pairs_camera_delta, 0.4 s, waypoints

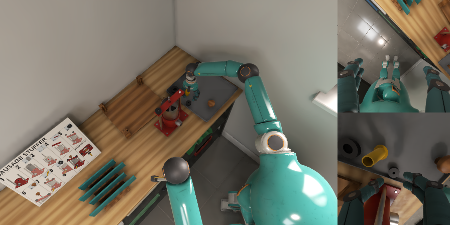R 127 -97 1398, 1 56 83, 95 25 -18, 41, tips 0 -30 146, 12 29 147, -12 28 146. L 33 265 820, 6 46 89, 7 -89 46, 126, tips 0 75 145, 12 -74 147, -12 -74 147. Base. Camera 2076, -6 -46 -88

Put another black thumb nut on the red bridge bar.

R: position x=-1 y=+29 z=+44 rotation rx=+0.3 ry=+3.8 rz=+6.9 grip=+1 thumb thumb_x=+0 thumb_y=+0 thumb_z=-1 index index_x=+0 index_y=+0 index_z=-1 middle middle_x=+0 middle_y=+0 middle_z=+0 | L: position x=+0 y=+0 z=+0 | base forward=+0 left=+0 turn_left=+0.0
